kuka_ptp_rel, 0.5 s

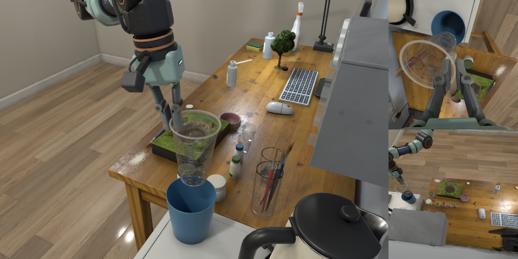R joints 56 42 67 7 -103 46, 354 -474 332, 16 -3 -99, -97 17 -16, 7. Torso joints 512. Base. Camera 428 -920 624, -6 82 -57, 100 8 0

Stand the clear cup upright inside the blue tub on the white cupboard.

PTP_REL {A1 0.07, A2 0.18, A3 -0.23, A4 -0.04, A5 0.10, A6 -0.10}
GRIP(0.0)
SET_base({forward -4.3, left -17.9, turn_left 0.00})
